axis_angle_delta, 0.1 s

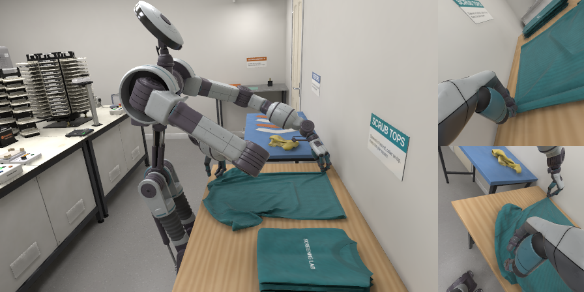R 198 107 69, -19 -8 -98, 89 40 -21, 21, tips 21 37 153, 30 79 154, 6 79 154. L 813 220 35, 23 -9 -97, -36 91 -18, 0, tips 21 -51 153, 31 -61 154, 7 -63 154. Base. Camera 436 -1324 763, -13 93 -35, 99 11 -7

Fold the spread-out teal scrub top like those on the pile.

right position: 1.8 2.3 0.6; rotation: 0.08 -0.11 0.99 8.1; gripper: 4.1; thumb: 0.0 -1.2 0.0; index: 0.0 1.1 0.0; middle: 0.0 1.1 0.0
left position: 0.0 0.0 0.0; gripper: 0.0; thumb: 0.5 -3.5 -1.7; index: -0.3 2.3 -1.2; middle: 0.0 1.1 -0.6
base: 0.0 0.0 0.0
